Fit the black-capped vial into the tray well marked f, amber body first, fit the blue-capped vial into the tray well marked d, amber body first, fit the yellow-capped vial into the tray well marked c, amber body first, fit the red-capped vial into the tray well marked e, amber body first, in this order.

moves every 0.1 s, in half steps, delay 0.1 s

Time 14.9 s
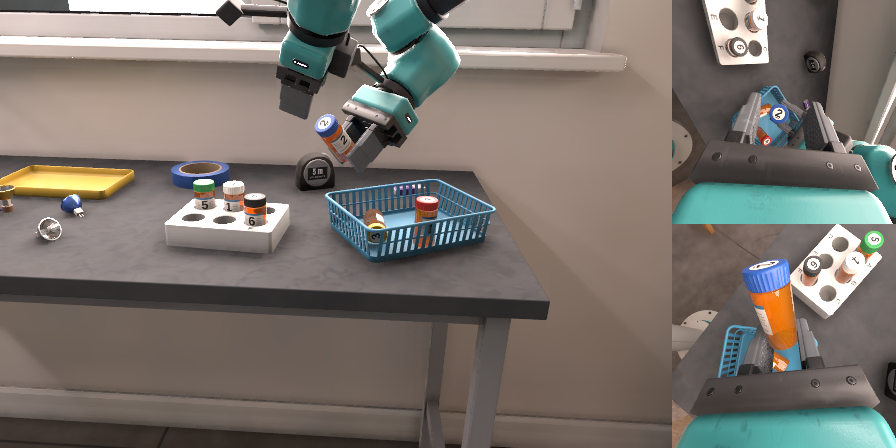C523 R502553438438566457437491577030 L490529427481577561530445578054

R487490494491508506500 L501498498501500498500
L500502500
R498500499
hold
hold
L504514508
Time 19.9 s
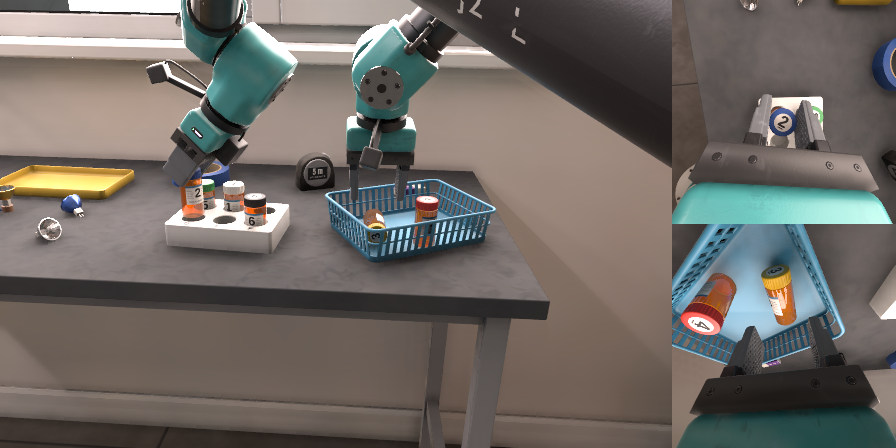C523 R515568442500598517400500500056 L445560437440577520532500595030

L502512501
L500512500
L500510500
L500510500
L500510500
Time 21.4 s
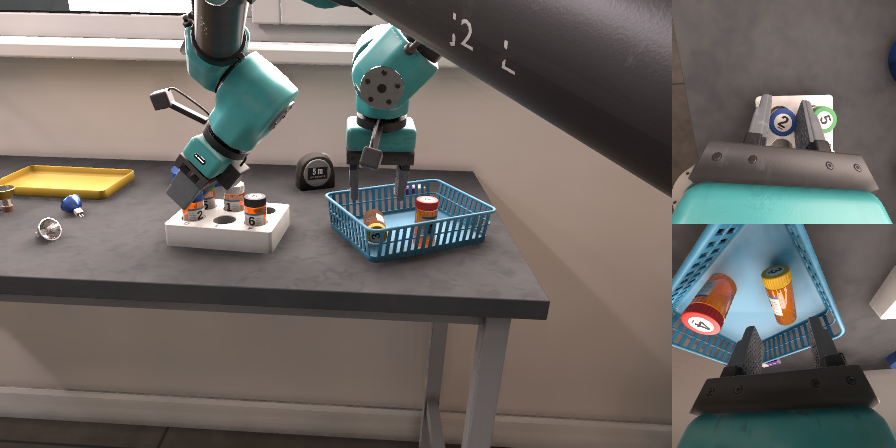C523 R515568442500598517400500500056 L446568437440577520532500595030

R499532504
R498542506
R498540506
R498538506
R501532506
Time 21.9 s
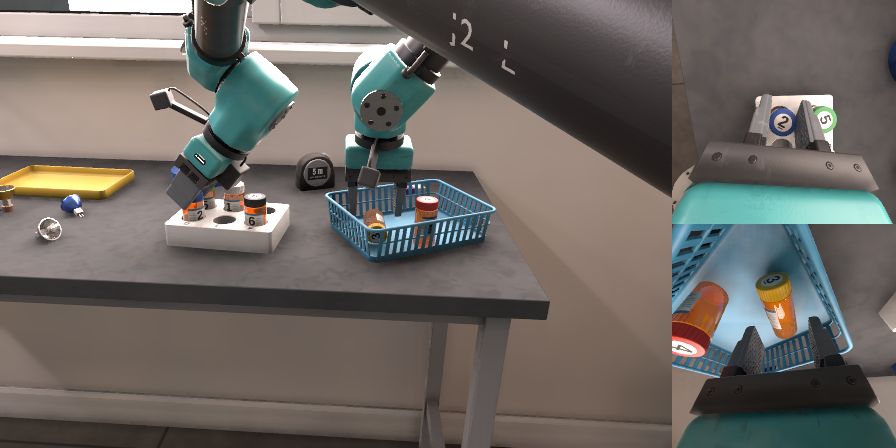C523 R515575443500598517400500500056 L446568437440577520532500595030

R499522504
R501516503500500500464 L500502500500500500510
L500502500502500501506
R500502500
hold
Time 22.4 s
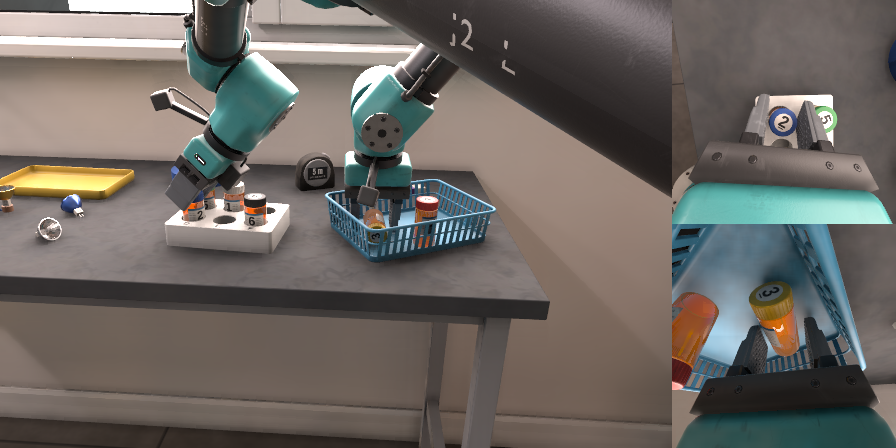C523 R515581444500598517400500500039 L446569437439577520532500595036

hold
L500500500
R500498500
R500486500
R500472500499500502500
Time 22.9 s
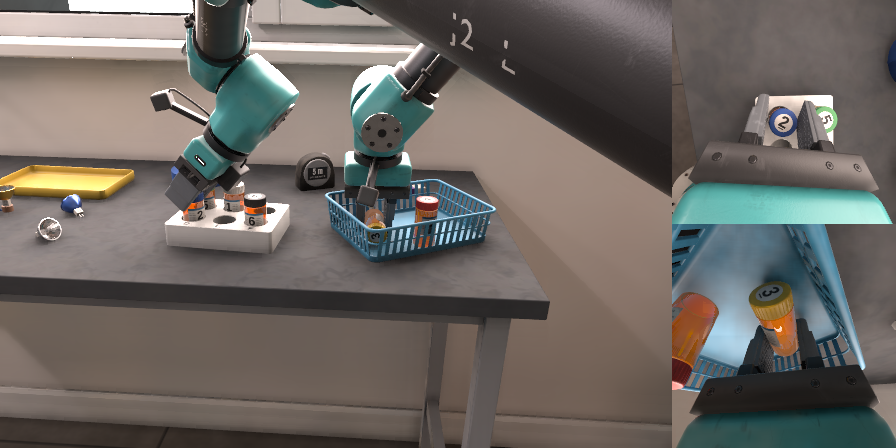C523 R515580444500598517400500500030 L446569437439577521532500595036

R500446500496502502500
R498424499492508504500
R495402497482516509500
R493394493469522513500 L500498500
R488394489460530519500 L504486498
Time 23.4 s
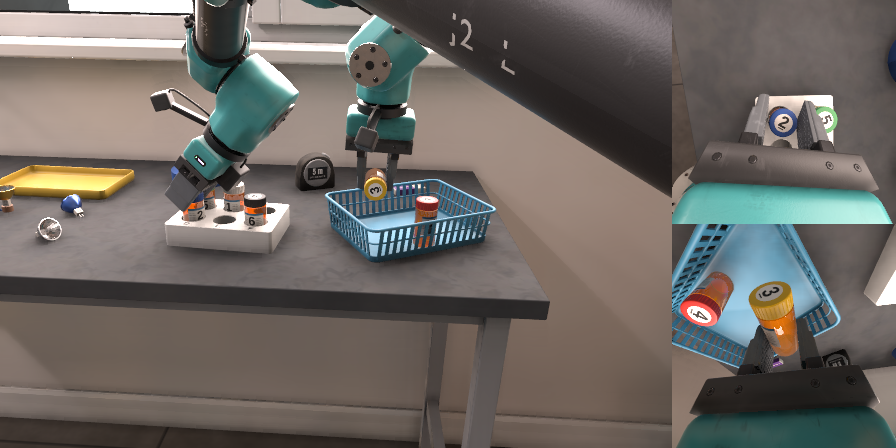C523 R514558443493600504401493511030 L446568437439577521532500595036

R483410486453536524500 L509470497
R478426485449538526500 L521448495504504501500
R473442486449538526500 L532432492511508505500
R471458485448538527500 L553416490523520508500
R471472485449538526500 L574416487530532509517
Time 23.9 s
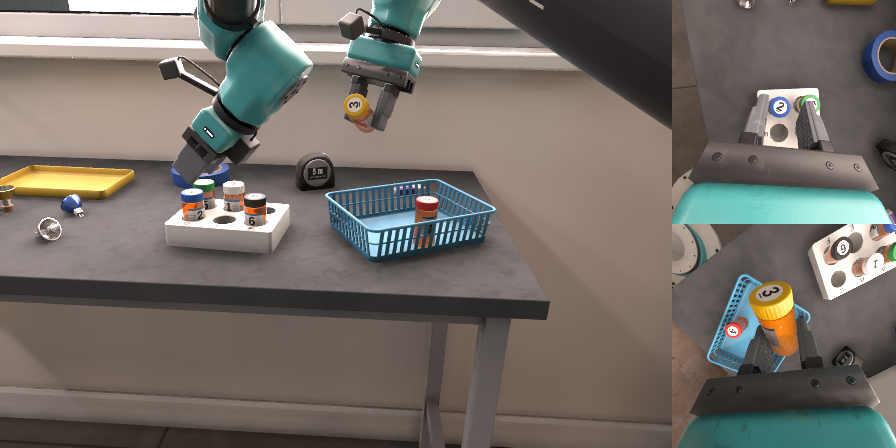C523 R508539439466588467415485550030 L453553435439572533539492592036

R467484485449540526500 L592414482535540502500
R463498487449540526500 L601424479533542494500
R458518486454536525500 L599432478528542487500
R457536485462530520500 L592440478522538486500
R461546486478518511500 L573452482515530488500
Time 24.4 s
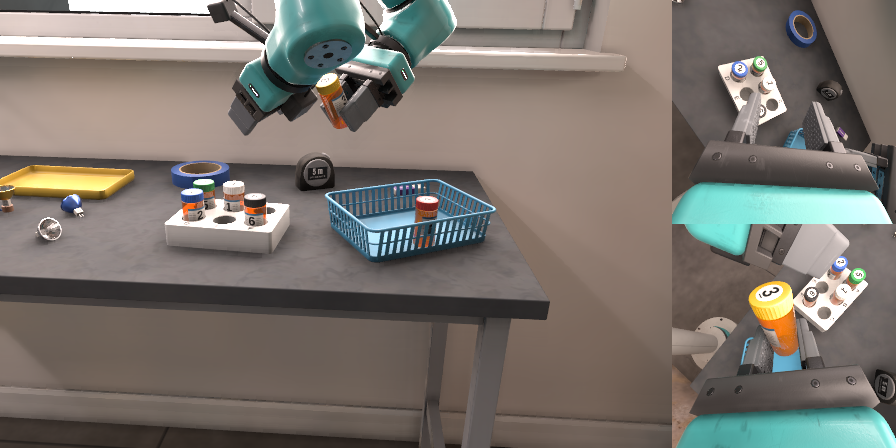C523 R497540435436559452438497579030 L479533429462559571568466565053

R472550488 L557462488510522490500
R478542493498502499500 L539474493506514492500
R485530494 L523482494502508497500
R494514498 L508494498
hold
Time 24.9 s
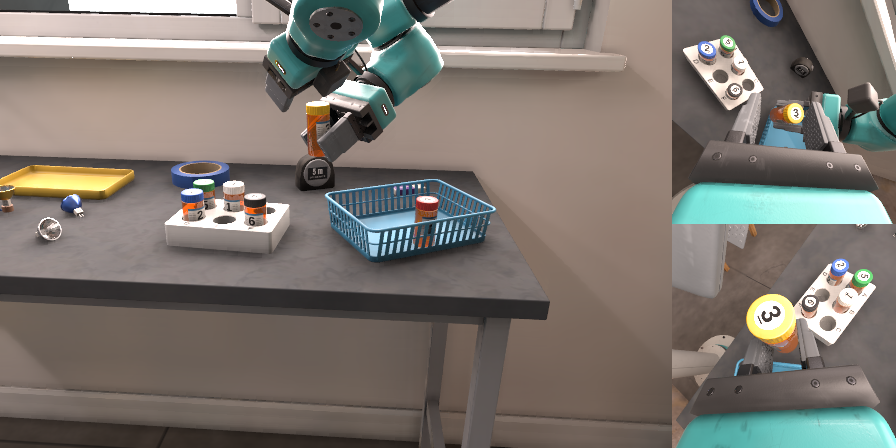C523 R492548433433556451441499580031 L488527427474557578573459555053

hold
hold
hold
L503502507497504505486
L508506513491508513500
L514508519484512523500
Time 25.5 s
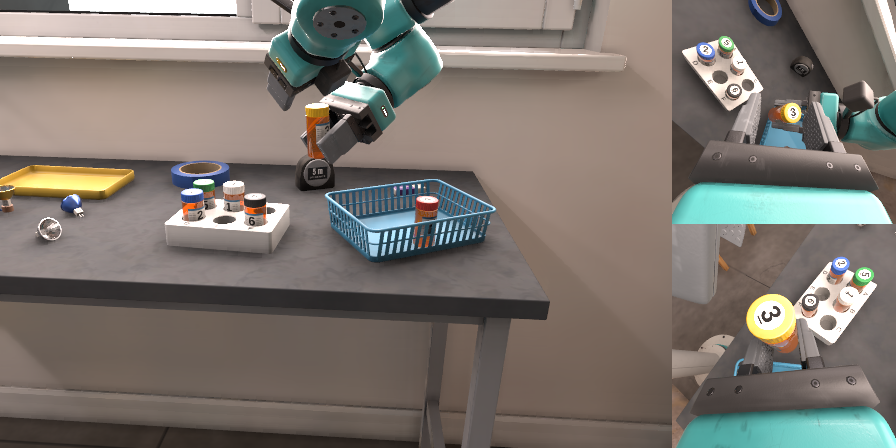C523 R492549433433556451441499580031 L489527428473559576577465554045

L518506524480514530500
L520508528479516531500
L518512527481516531500
L507522522489510519500
L499526516496504507500
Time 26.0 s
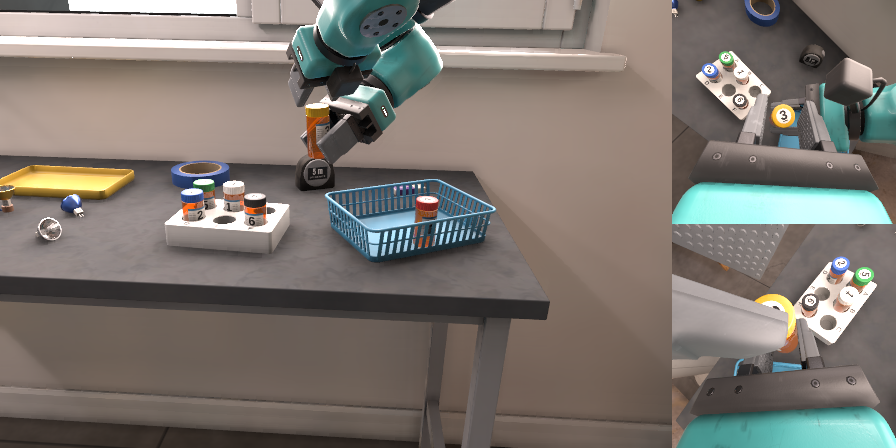C523 R492549433433556451441499580031 L493530434467563571588493547039

R498500499 L495524511
L497514508500500500481
L498508503
hold
hold
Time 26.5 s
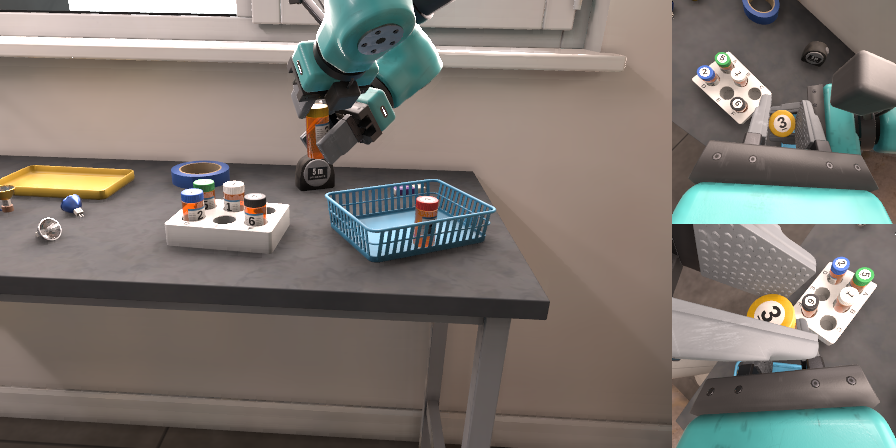C523 R492549433433556451441499580031 L493534436467563570588494546031

R500498500500500500513
hold
hold
hold
R503502502 L500496500
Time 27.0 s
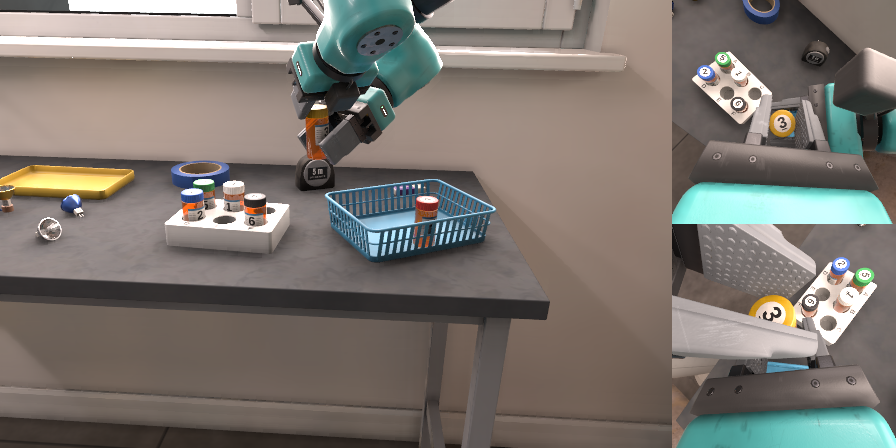C523 R492548433433556451441499580044 L492534436467563570588494546030

R512508508 L500484500
R525514517 L497470501500496500500
R548518533 L486456503502482501500
R572516551 L471452507503466502500
R593500563 L453484516502448501500
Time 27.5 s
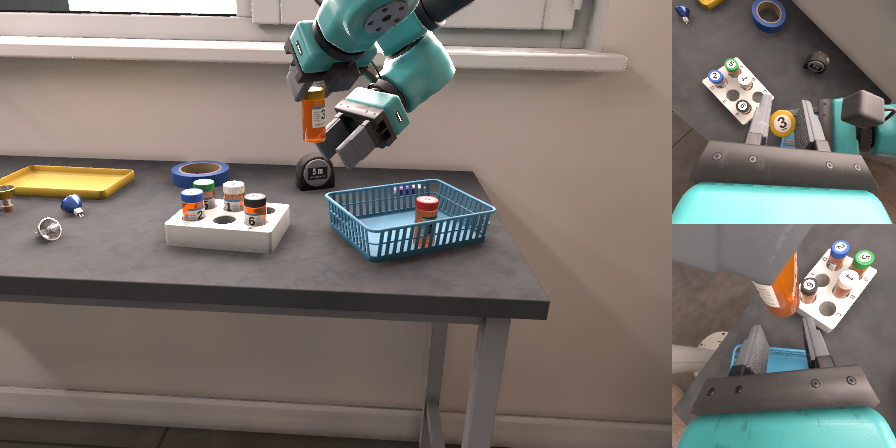C523 R502552440433556451441499581044 L489526437458562566582495558030

R602482567500500500540 L437526525497434501500
R603470565500500500540 L433562527494428501500
R592468557500500500540 L438580523494430501500
R577472550500500500540 L452592518496438499500
R557480536500500500532 L465590513497450501500
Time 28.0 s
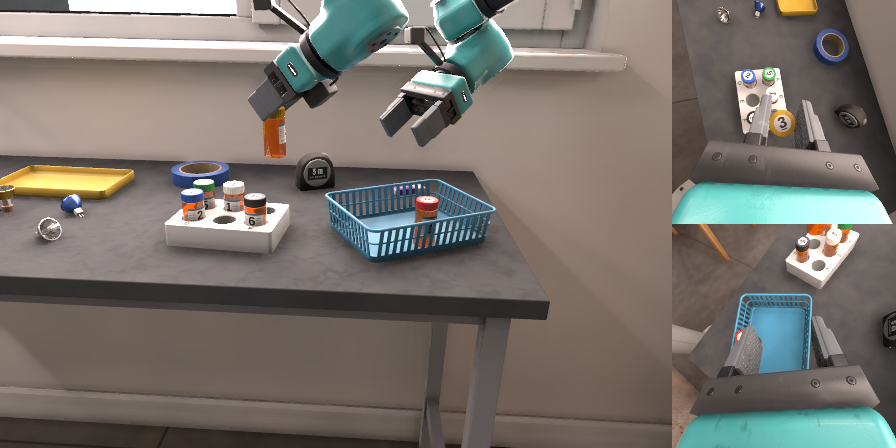C523 R528545456433556452441499581071 L473541443429565527533498594030

R538486523 L477580506497464501500
R523494513 L490564500497478501500
R508498506 L497540501
L499528502
L500512500500500500500
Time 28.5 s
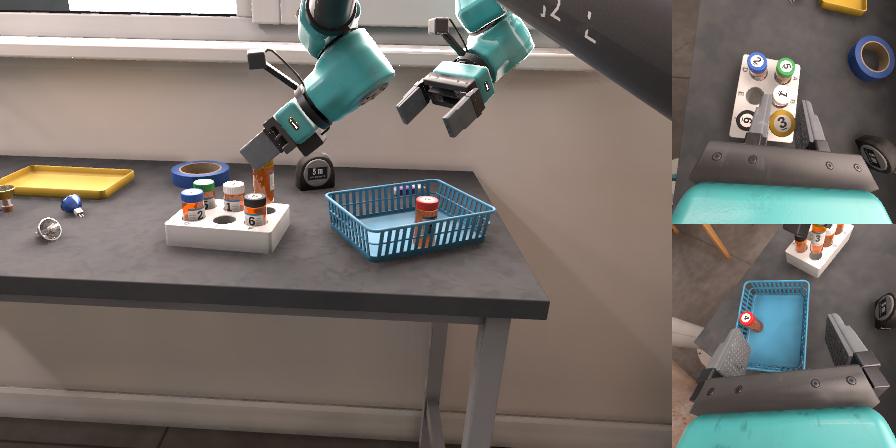C523 R534543460433556452441499581094 L470556444425565512515499599030

hold
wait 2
L502504501499500502500
L502508501
L502510501499500502500
L500510500
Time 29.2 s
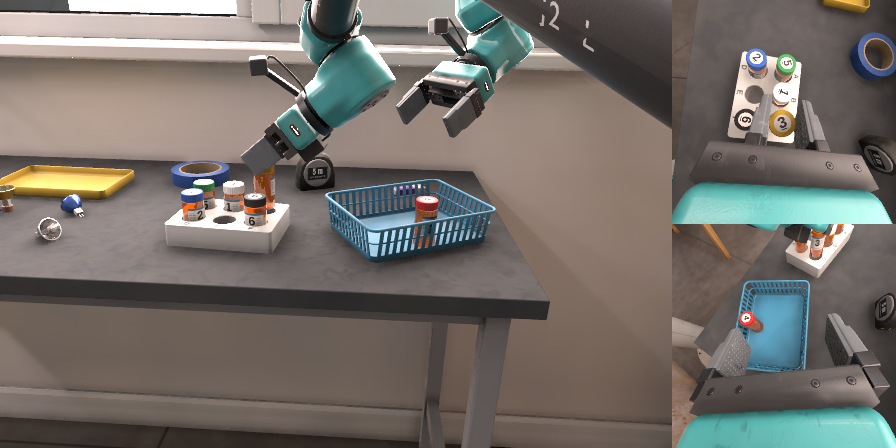C523 R534543460433556452441499581094 L470558444424564511515500599030

L500512500
L500512500
L500512500
L500510500
L500510500
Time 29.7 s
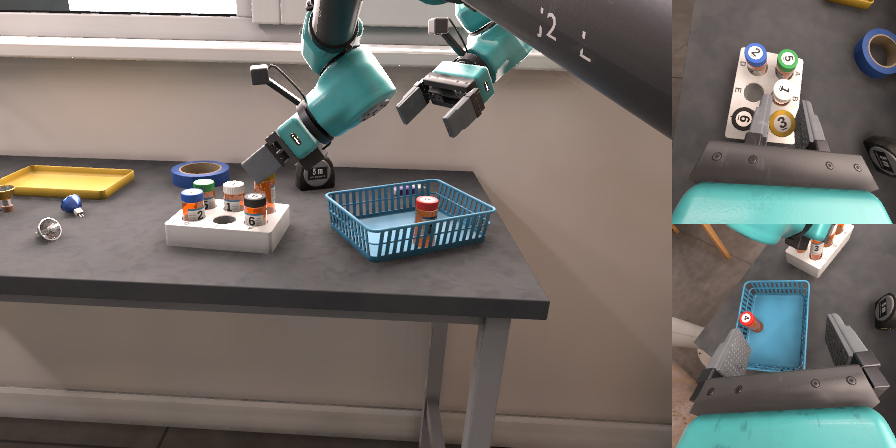C523 R534543460433556452441499581094 L471561444424564511515500599030

L500512500
L500512500
L500512500
L500512500
L500512500
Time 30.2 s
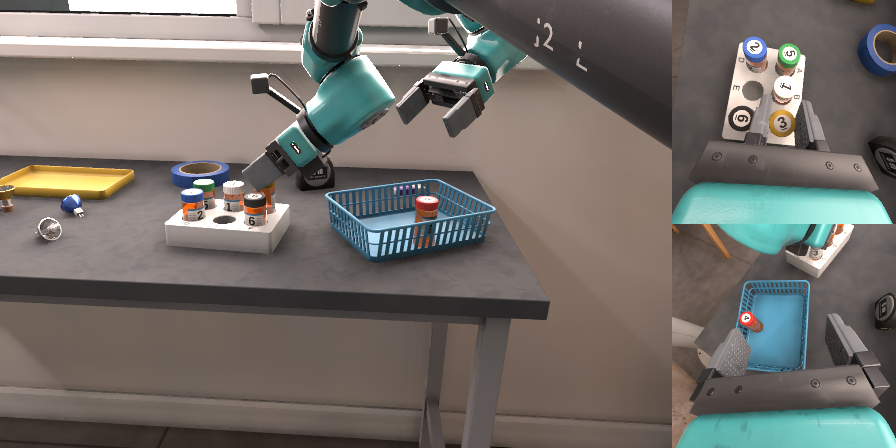C523 R534543460433556452441499581094 L471564444424564511515500599030

L500512500
L500510500
L500506500
hold
hold
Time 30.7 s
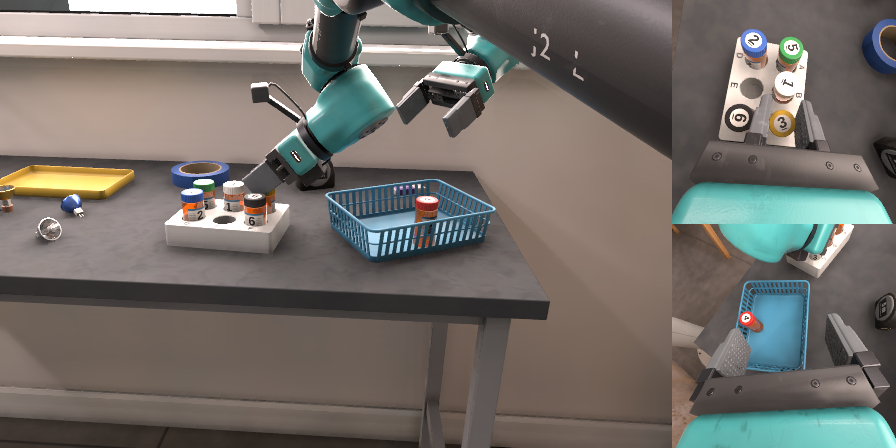C523 R534543460433556452441499581094 L470566444424564511515500599030

L500500500500500500510
L500500500500500500507
hold
hold
L500498500
L506486499
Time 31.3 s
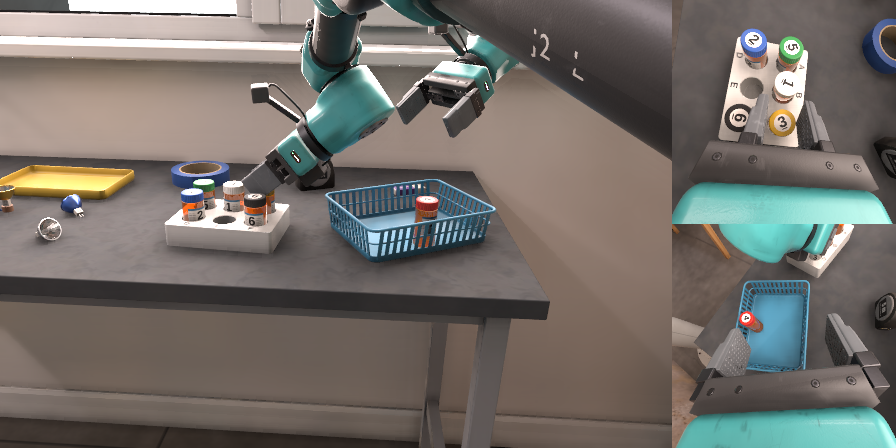C523 R534543460433556452441499581094 L470566444424564511515500599037

L517472497
L537462491497504501500
L559460484494512498500
L587462475489524498500
L607474466488536497519
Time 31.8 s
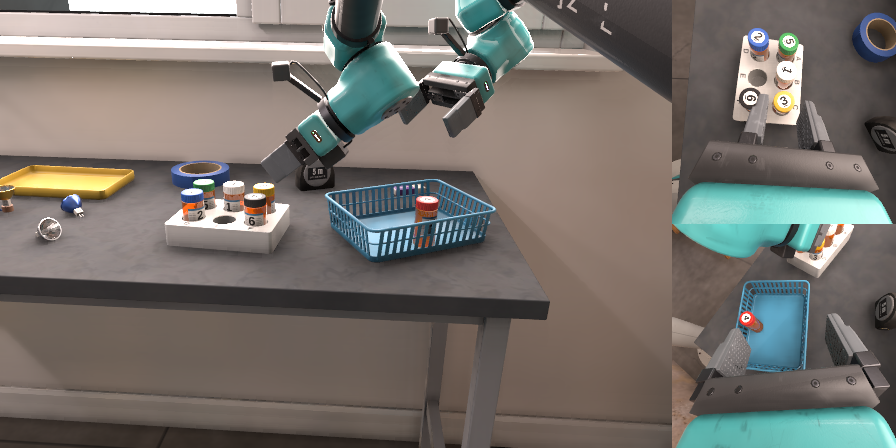C523 R534543460433556452441499581094 L483557441426565516525504597037

L620484465490550493500
L624490466492562490500
L626496467495566487500
L622500469498564484500
L617502470498560484500
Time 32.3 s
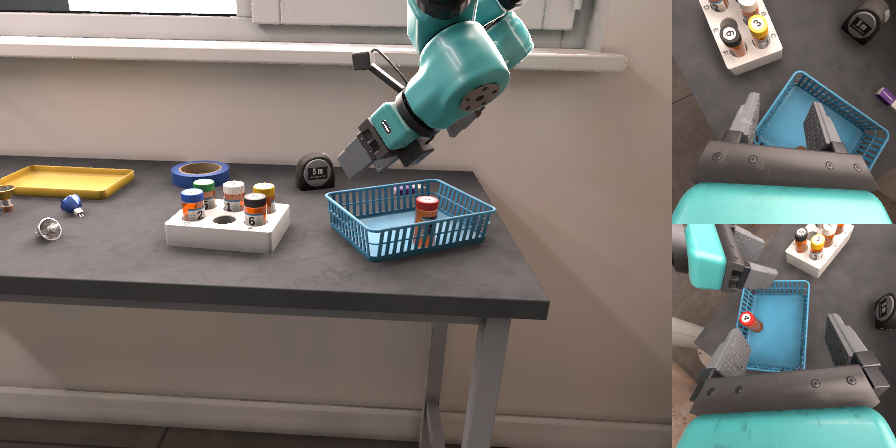C523 R534543460433556452441499581094 L516554431449572547572505570056

L603506473497552486500
L580510482497536491500
L561512488497522493500
L540516498498512496500
L518514502
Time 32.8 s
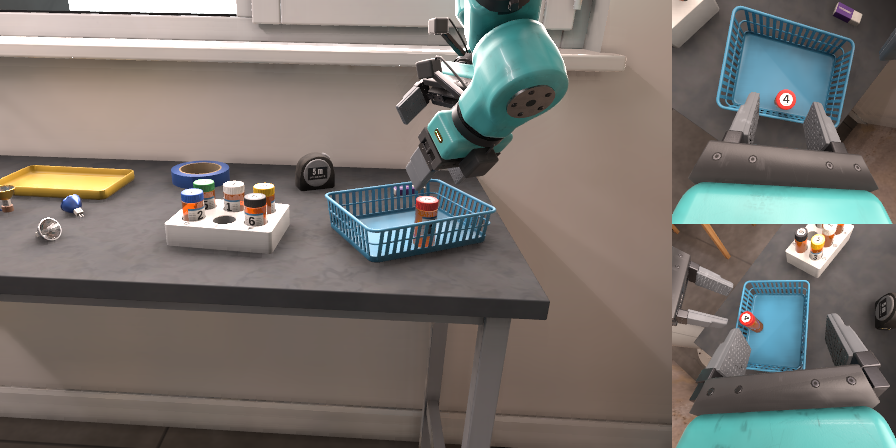C523 R534543460433556452441499581094 L536556427471576558589500545056

L505508503498502499500
hold
hold
L500500500
L499502502
L496512507
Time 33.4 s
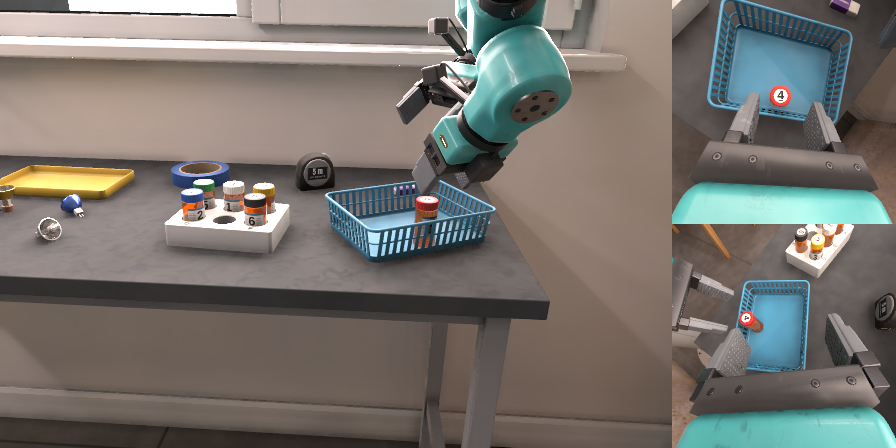C523 R534543460433556452441499581094 L537558427472577558590500544056

L489522512499500502500
L485528519
L485532522
L488530521
L492524516
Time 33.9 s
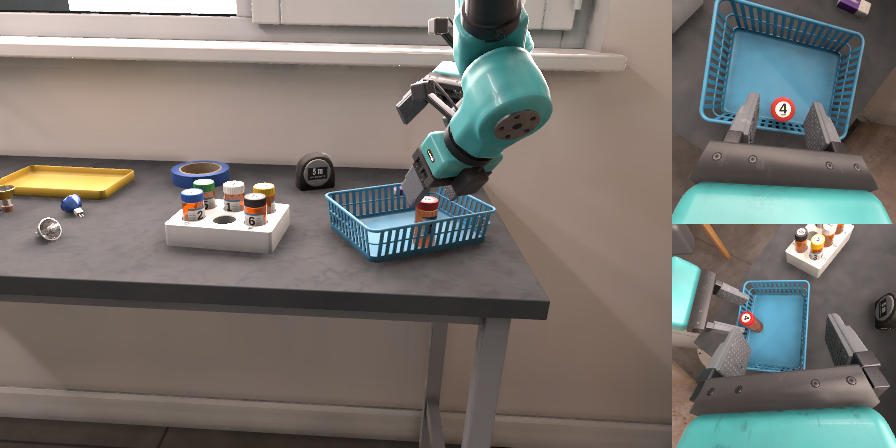C523 R534543460433556452441499581094 L534565432471577557590500544056

L494514513
L496512509
hold
hold
L500500500500500500464
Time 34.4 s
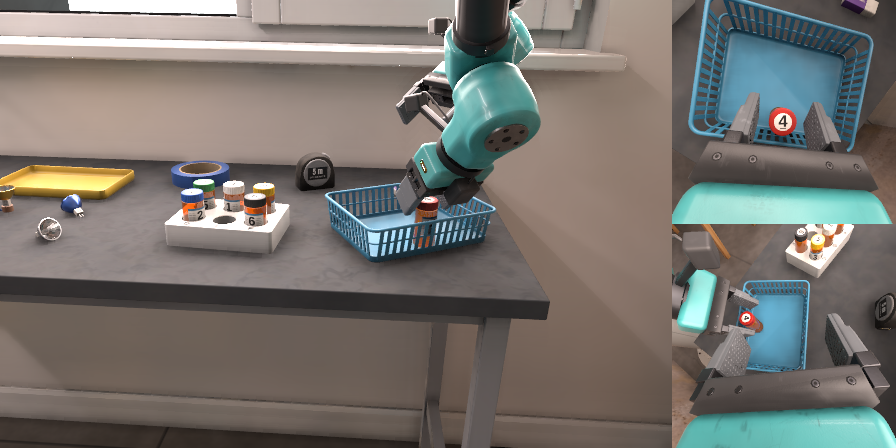C523 R534543460433556452441499581094 L533568434472577557590500544056

L500500500
hold
hold
hold
hold
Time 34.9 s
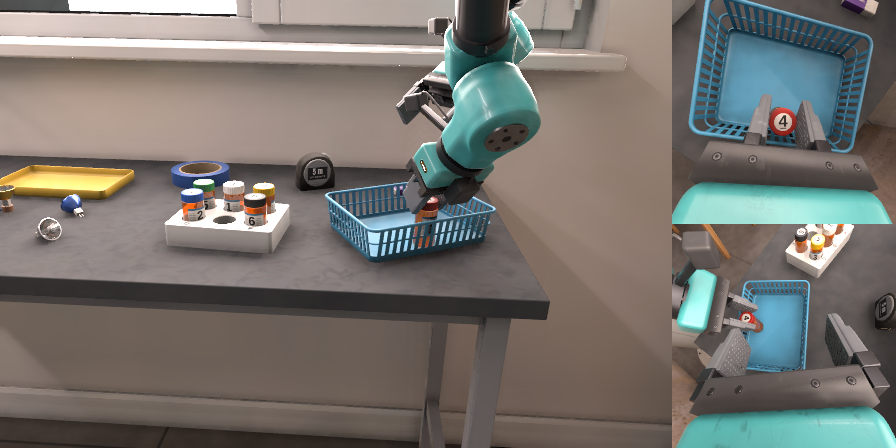C523 R534543460433556452441499581094 L533568434472577557590500544031

L500498500
L500490500
L500478500
L500460500
L500448500
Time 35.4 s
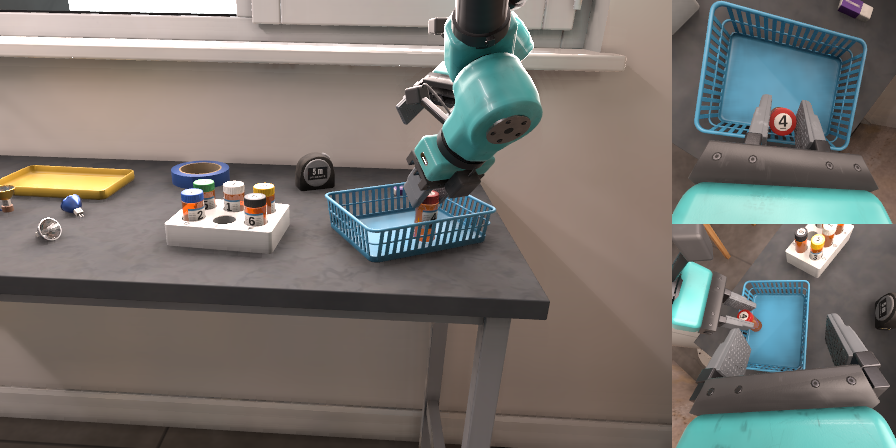C523 R534543460433556452441499581094 L533563434471577557590501544030

L500448500
L500456500
L500470500
L500484500
L500492500
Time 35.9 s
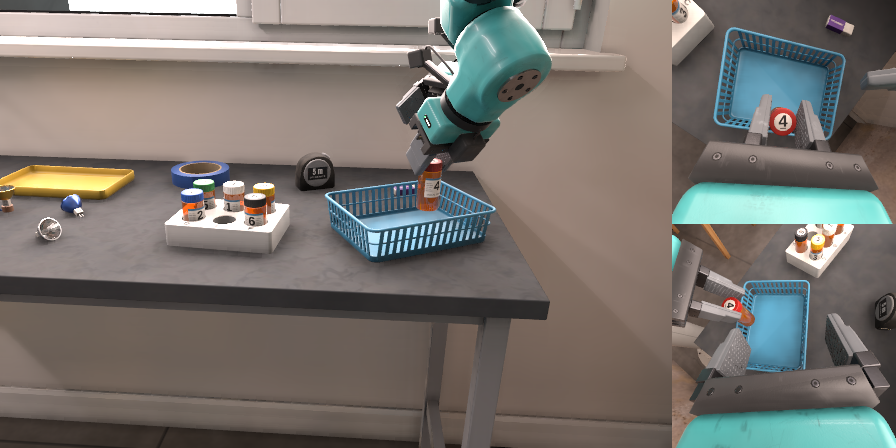C523 R534543460433556452441499581094 L533553434472577557590501544030

hold
hold
hold
L486496500502496501500
L468488500502492501500
L444476501500486500500
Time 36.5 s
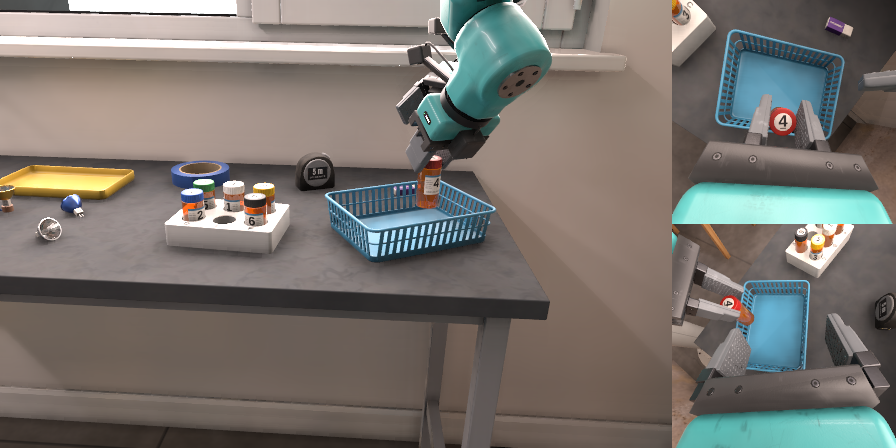C523 R534543460433556452441499581094 L532552434471577557589501545030

L420468501500478500500
L398464501500468500500
L384462501500460500500
L379464500500456500500
L373470499500454500500
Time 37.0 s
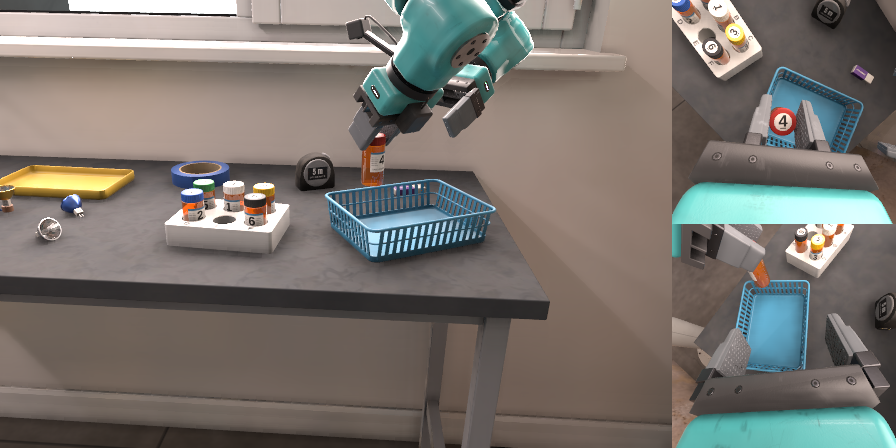C523 R534543460433556452441499581094 L509544434458577549576500565030

L373478499500452500500
L373486499502450501500
L376502498502450501500
L379520497499452502500
L402550499499466502500
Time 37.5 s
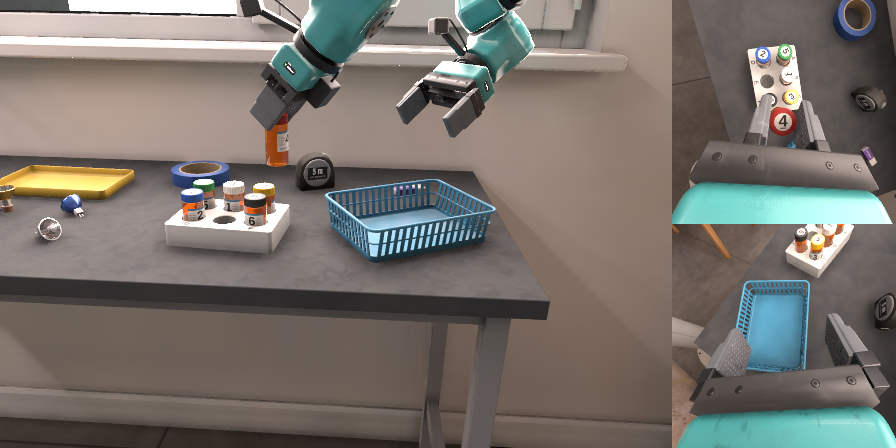C523 R534543460433556452441499581094 L471540434440577522535500594030

L430570501502482501500
L460574499502492501500
L486562500
L499542502
L500526500
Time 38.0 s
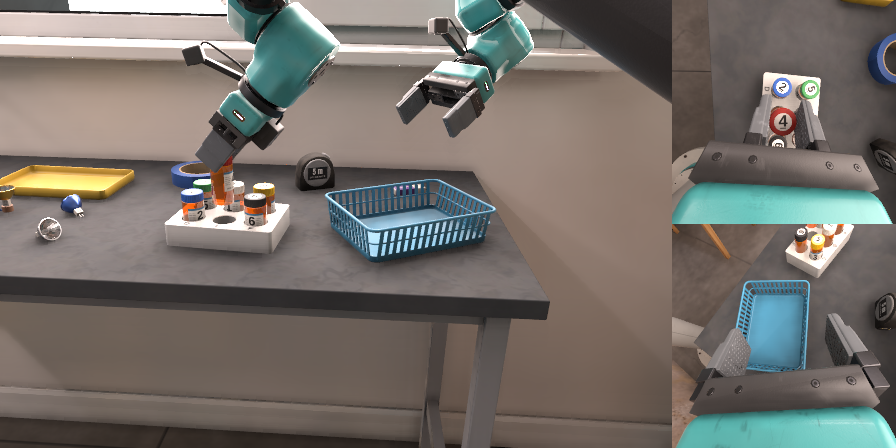C523 R534543460433556452441499581094 L458556434437576514522500598030

L502510501
hold
hold
hold
L500500500
L500504500
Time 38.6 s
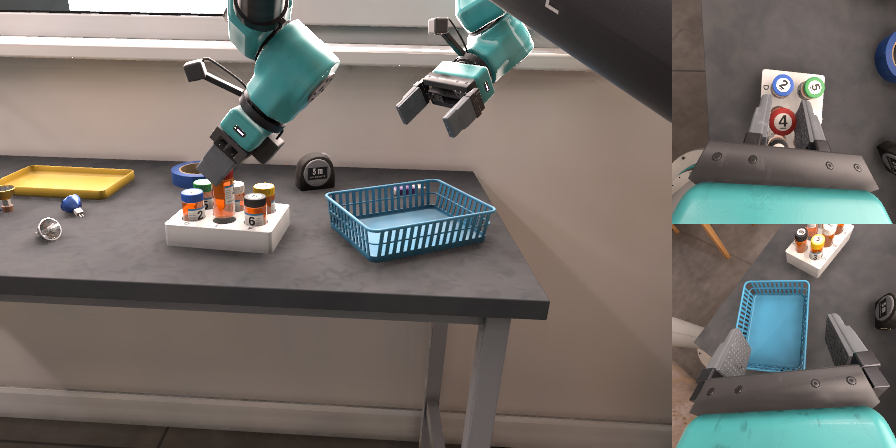C523 R534543460433556452441499581094 L458558434437576514522500597030

L500506500
L499506502498500499500
L499506502
L500510500
L500510500
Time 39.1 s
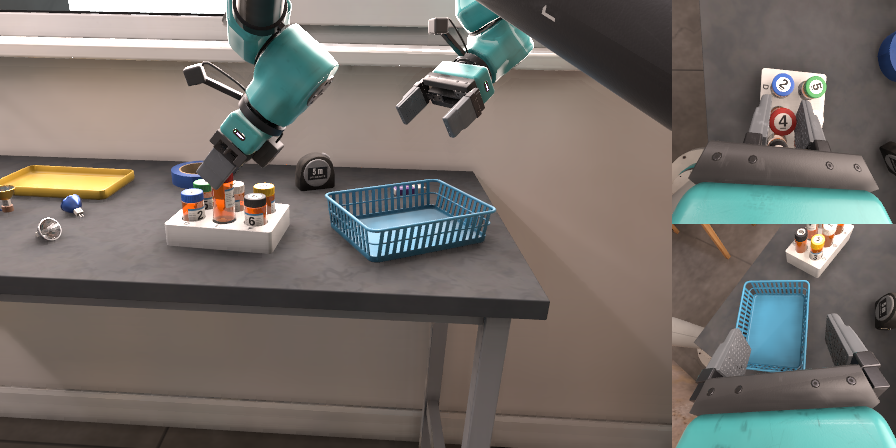C523 R534543460433556452441499581094 L458560434437577514522500597030

L500512500
L500512500
L500512500
L500512500
L500512500
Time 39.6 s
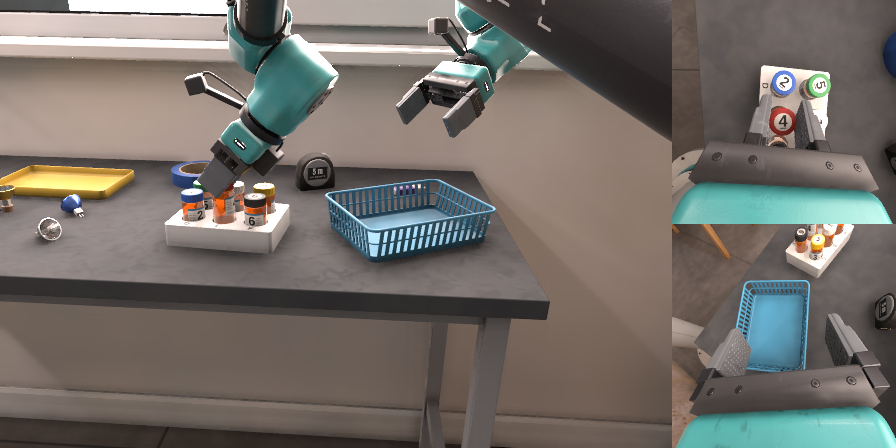C523 R534543460433556452441499581094 L458563434437577514522501597030

L500512500
L500510500
L500510500
L500512500
L500512500
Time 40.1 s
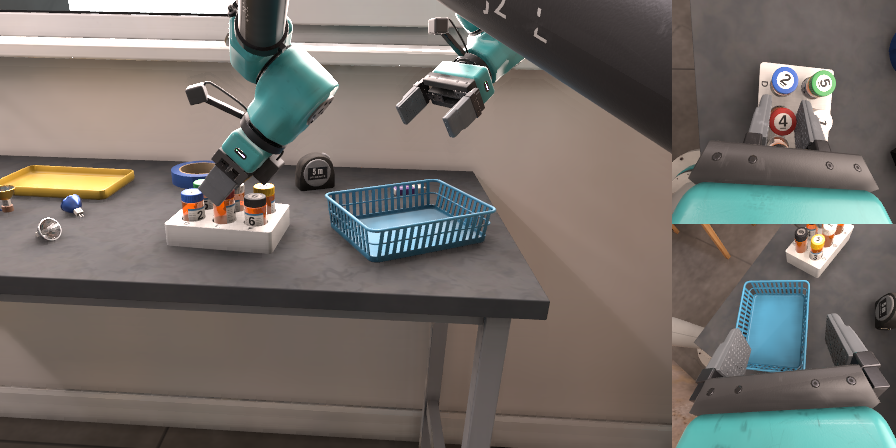C523 R534543460433556452441499581094 L458567434437577514522500597030

L500510500
L500508500
hold
hold
L500504500500500500510
